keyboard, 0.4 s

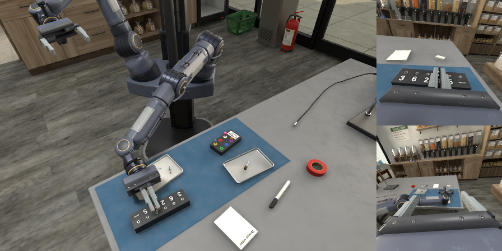R -412 324 774, 66 22 -72, -74 3 -67, 110. L -130 656 357, 48 21 -85, -87 0 -49, 6. Camera 701, -3 68 73, 100 4 0

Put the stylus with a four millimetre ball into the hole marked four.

L> f1 w1 e2 x2
